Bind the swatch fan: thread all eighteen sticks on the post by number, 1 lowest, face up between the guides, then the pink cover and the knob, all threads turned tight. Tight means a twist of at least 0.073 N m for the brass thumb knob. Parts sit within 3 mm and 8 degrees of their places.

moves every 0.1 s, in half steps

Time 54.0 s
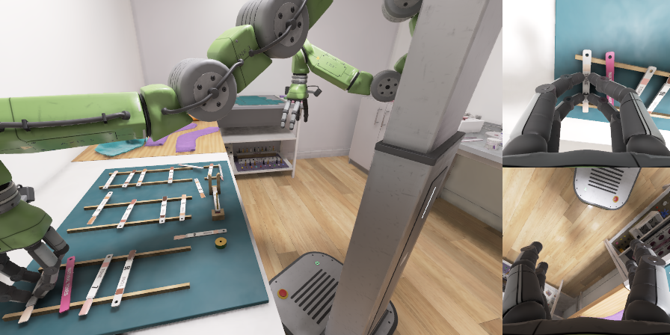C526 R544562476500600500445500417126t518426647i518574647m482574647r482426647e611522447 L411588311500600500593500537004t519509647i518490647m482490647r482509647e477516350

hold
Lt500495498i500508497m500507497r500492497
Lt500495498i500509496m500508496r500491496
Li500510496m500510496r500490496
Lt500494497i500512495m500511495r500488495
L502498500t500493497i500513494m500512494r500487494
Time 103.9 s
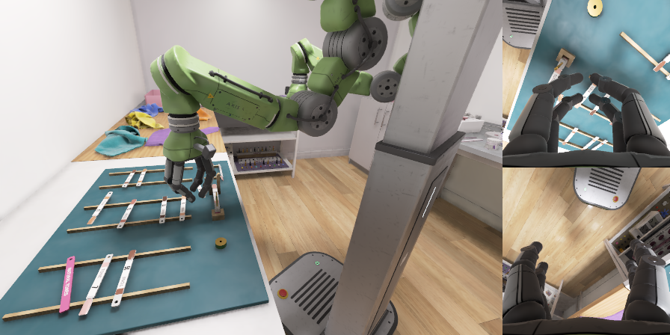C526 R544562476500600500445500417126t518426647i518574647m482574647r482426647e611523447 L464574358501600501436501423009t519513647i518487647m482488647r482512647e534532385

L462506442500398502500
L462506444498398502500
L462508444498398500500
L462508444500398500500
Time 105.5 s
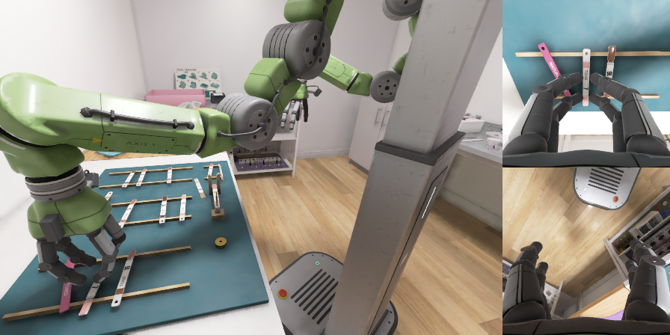C526 R544561476500600500445500417126t518426647i518574647m482574647r482426647e611523447 L433583314500600501598500519009t519513647i518487647m482488647r482512647e496531358

L500510498
L502508502498500500500
L502504502
L502502500
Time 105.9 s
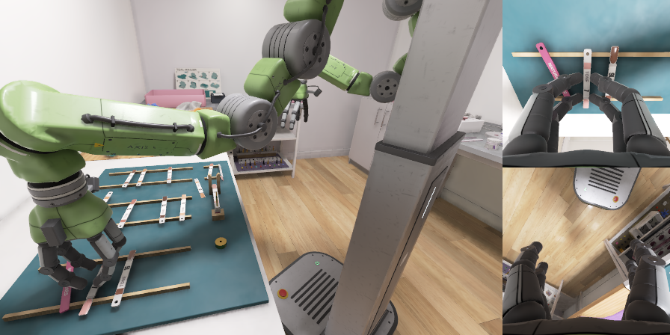C526 R544562476500600500445500417126t518426647i518574647m482574647r482426647e611523447 L433585314500600500598500519009t519513647i518487647m482488647r482512647e496531358

hold
hold
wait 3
L502496502
hold
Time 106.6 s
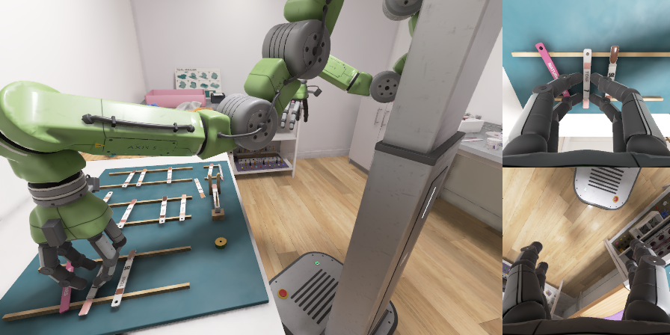C526 R544562476500600500445500417126t518426647i518574647m482574647r482426647e611523447 L433585315500600500598500519009t519513647i518487647m482488647r482512647e496531358

hold
hold
L504504500
L504510500
L504512500
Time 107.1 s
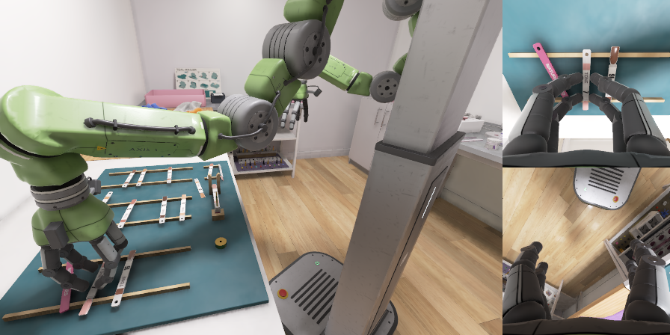C526 R544562476500600500445500417126t518426647i518574647m482574647r482426647e611523447 L434587315500600500598500519009t519513647i518487647m482488647r482512647e496531359

L502510500
L502506500
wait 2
Lt500497500i500503500m500503500r500497500
Lt500495500i500505500m500505500r500495500
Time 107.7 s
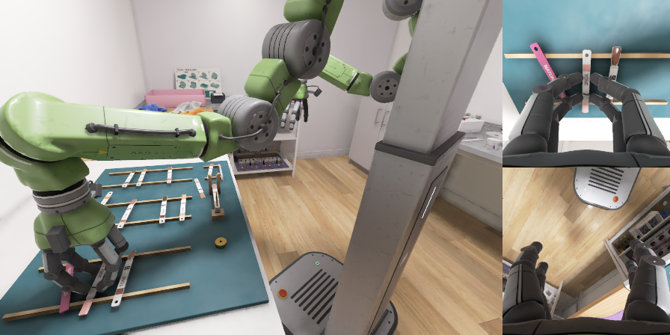C526 R544562476500600500445500417126t518426647i518574647m482574647r482426647e611523447 L434588315500600500598500519008t519512647i518488647m482488647r482512647e497532359

Lt500495500i500505500m500505500
Lt500499500i500502500m500501500r500498500
Lt500495498i500507497m500507497r500493497
Lt500494497i500509496m500509496r500491496
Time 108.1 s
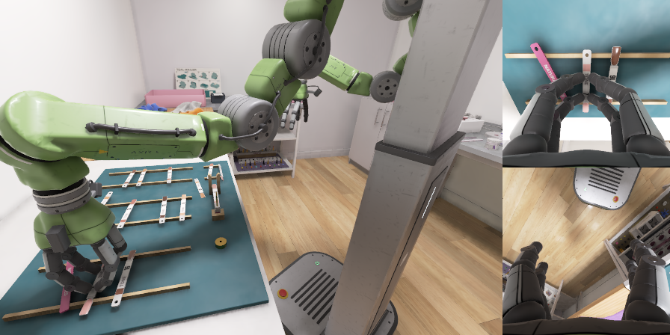C526 R544562476500600500445500417126t518426647i518574647m482574647r482426647e611523447 L434588314500600500598500519001t519509647i518491647m482491646r482509646e496532359

Lt500492497i500510496m500510496r500490496
Li500508497m500509497
Lt500495498i500509496m500510496r500490496
Lt500494497i500510495m500511495r500489495
Lt500493496i500512494m500512494r500487494
L502500500t500492496i500513494m500513493r500486493
L502494500t500491496i500514493m500515493r500484493
L504486502t500490495i500515492m500516492r500483492
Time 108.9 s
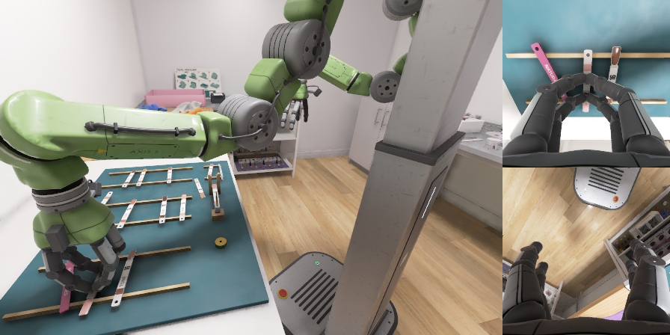C526 R544562476500600500445500417126t518426647i518574647m482574647r482426647e611523447 L434587314500600500598500519000t519506646i518493646m482493646r482508646e496532359

L511476513500504500500i500516492m500517491r500482491
L521470528500510500500
L532472542500528500500
L539476552502548500500
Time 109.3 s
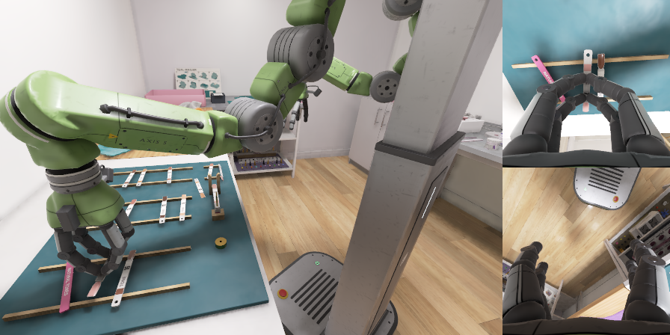C526 R544561476500600500445500417126t518426647i518574647m482574647r482426647e611523447 L437582320500600500600500508000t519506646i518493646m482493646r482508646e500534362

L540482556502572500500
L540486556500590500500
L542486557500598498500
L542486559500602498500
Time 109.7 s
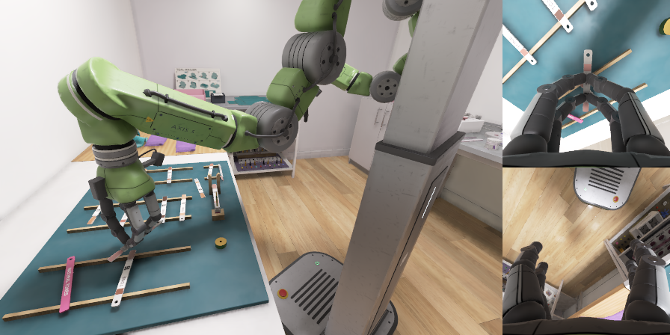C526 R544562476500600500445500417126t518426647i518574647m482574647r482426647e611523447 L446578332499600500586500449000t519506646i518493646m482493646r482508646e510537370

L542486559500604498500
L542486557500604498500
L542486557500604498500
L542486559500604498500
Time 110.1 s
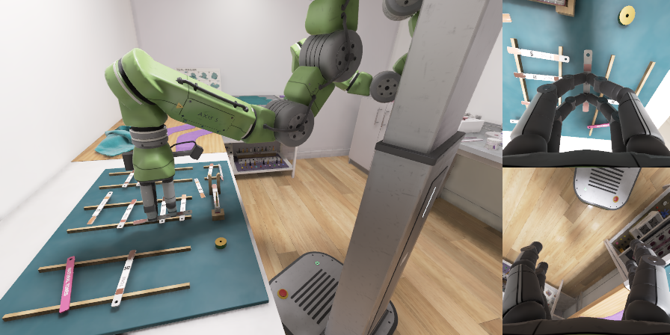C526 R544562476500600500445500417126t518426647i518574647m482574647r482426647e611523447 L455575345500600500524500403000t519506646i518493646m482493646r482508646e520536378

L542486557502602498500
L542486557502604500500
L542486557502604500500
L540486556500602498500
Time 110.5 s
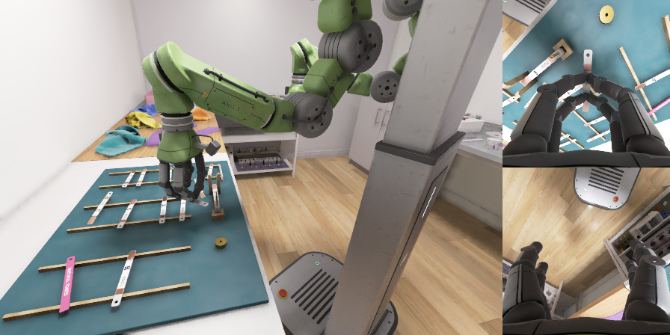C526 R544562476500600500445500417126t518426647i518574647m482574647r482426647e611523447 L464572358500600500449500414000t519506646i518493646m482493646r482508646e532532384

L540486556500598498500
L541486555500592500500
L539488552500574500500
L533494546502552500500
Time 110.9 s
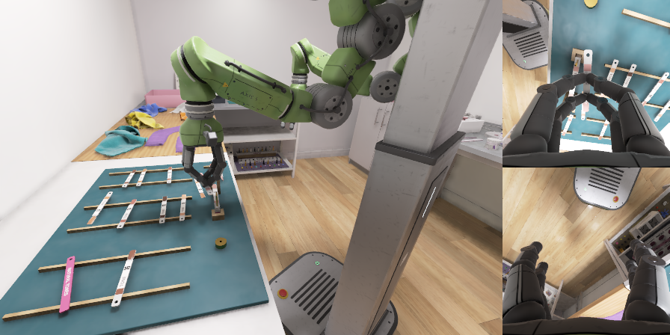C526 R544562476500600500445500417126t518426647i518574647m482574647r482426647e611523447 L472569370500600499407500464000t519506646i518493646m482493646r482508646e544528387

L525500535502530500500
L518506524502512498500
L509508511
L504510502
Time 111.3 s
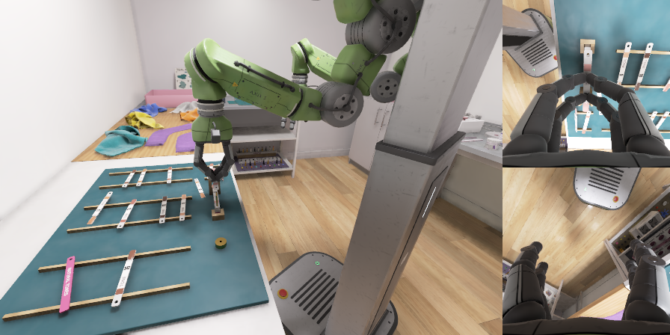C526 R544561476500600500445500417126t518426647i518574647m482574647r482426647e611523447 L476570375500600500403500478000t519506646i518493646m482493646r482508646e549527387

L500508500
L500506500
L502504500
L502502498
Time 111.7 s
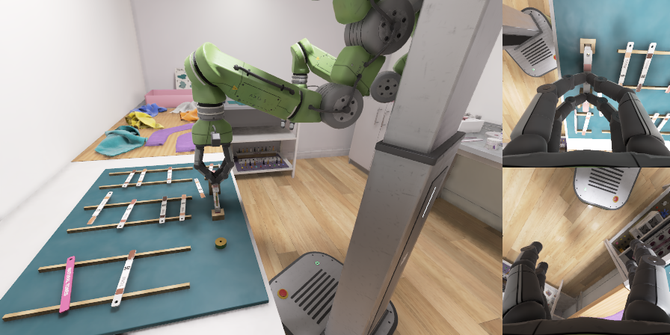C526 R544562476500600500445500417126t518426647i518574647m482574647r482426647e611523447 L476572376501600500403501477000t519506646i518493646m482493646r482508646e549528387

hold
hold
L500500500
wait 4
L500500498
hold
hold
